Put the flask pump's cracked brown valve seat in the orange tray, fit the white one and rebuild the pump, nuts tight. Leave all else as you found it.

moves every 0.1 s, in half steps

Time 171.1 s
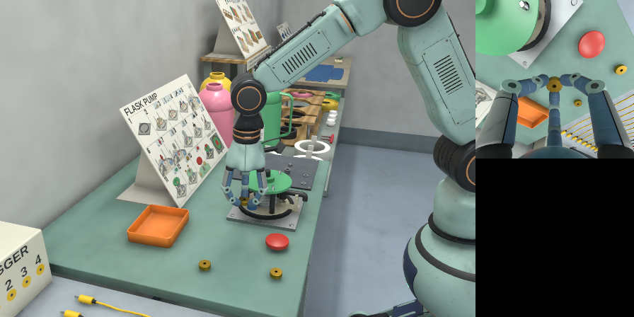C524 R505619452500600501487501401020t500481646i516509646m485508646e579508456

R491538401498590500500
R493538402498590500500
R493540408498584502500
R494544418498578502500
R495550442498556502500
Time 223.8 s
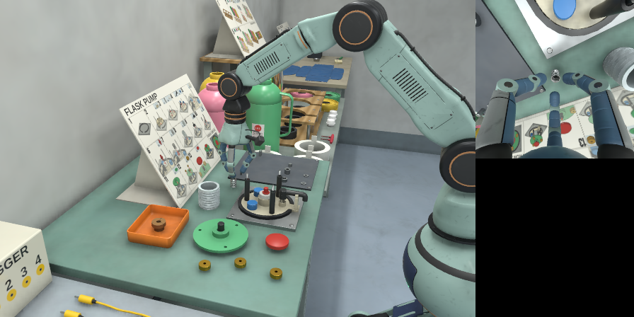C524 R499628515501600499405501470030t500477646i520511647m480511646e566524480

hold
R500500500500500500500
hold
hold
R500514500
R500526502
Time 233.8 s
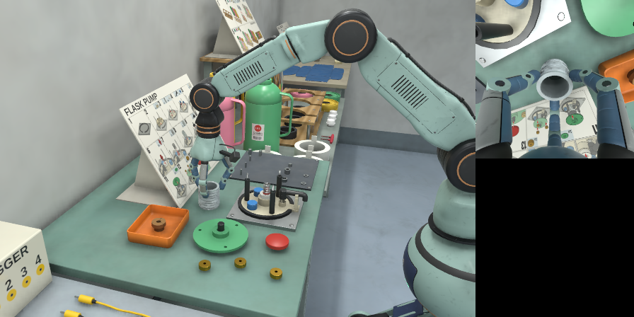C524 R482628488500600500406500467051t500466646i529517647m471517646e558527469

R500478500
R500454500
R500436500
R502430500
R512430499
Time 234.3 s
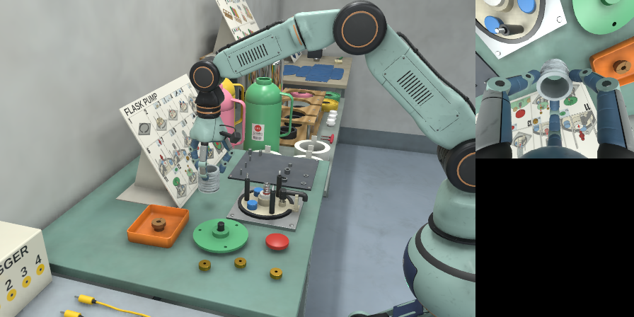C524 R483614488499600500406499467051t500466646i529517647m471517646e562523468

R528434497500500498500
R556446495
R580458494
R597466491
R601470489
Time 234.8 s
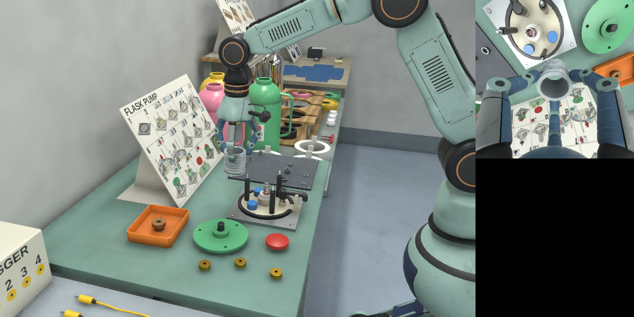C524 R499602487499600500406499467051t500466646i529517647m471517646e578509465

R599474491
R594480493
R570506493
R540534494i485493495
R514554499
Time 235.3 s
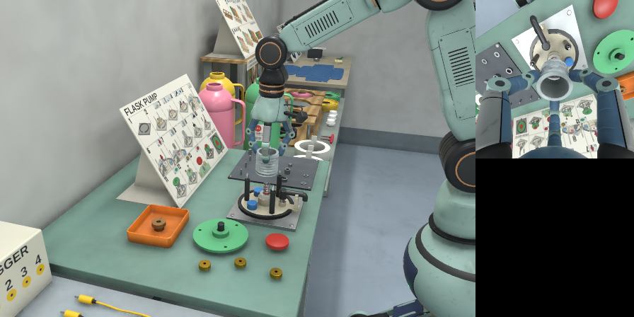C524 R520601485499600500406499467051t500466646i529517647m471517646e595501461

R504562500
R500558500
R500548500
R500528500
hold
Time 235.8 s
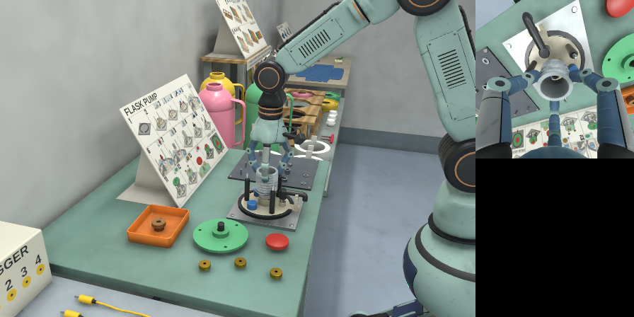C524 R520615485500600500406500467051t500466646i529517647m470516646e589504463

hold
hold
R500508500
R498516498
R498522498
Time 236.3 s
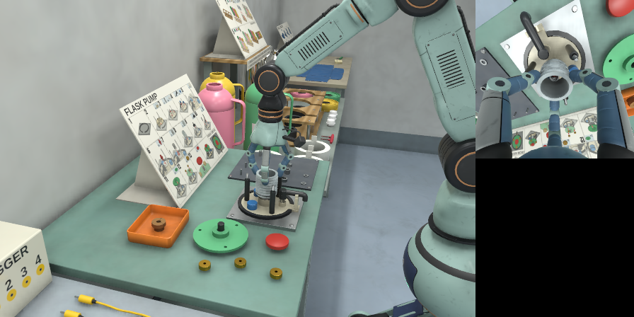C524 R520616485500600500406500467051t500466646i529517647m470516646e588504463

R500526500
R500528500
R500526500
R500522500
R500516500
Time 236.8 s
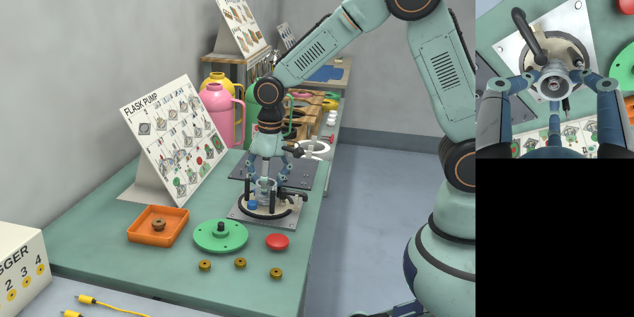C524 R520624485500600500406500467051t500466646i529517647m470516646e584506464

R500508500
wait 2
Rt500505499i493496498m507497498
Rt500501500i499500500m501500500
Rt500498500i502501500m498501500
Rt500496500i503502500m497502500
R500502500t500492500i507504500m494504500
hold
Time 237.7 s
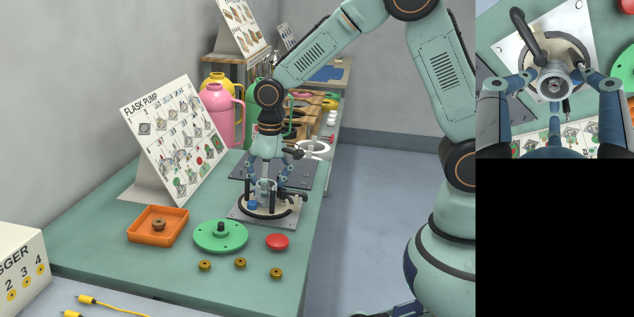C524 R520624485500600500406500467060t500462647i533519647m467519647e584506465

Rt500496500i504502500m497502500
Rt500499500
R500490500
R500470500
R496454496
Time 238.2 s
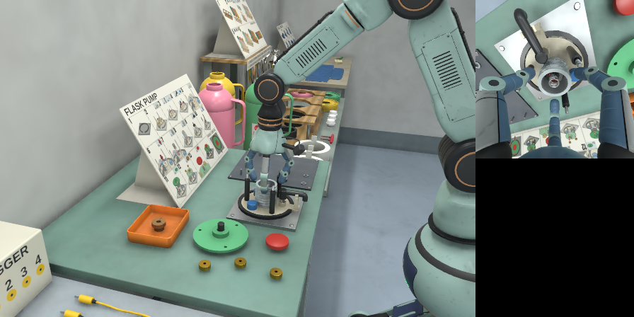C524 R520620485500600500406500467068t500458647i536521647m464521646e586505464

R491446488
R475454471t500512500i490494500m510494500
R457480448
R445506431t500512500i490494500m510494500
R440518425t500512500i489494500m511494500
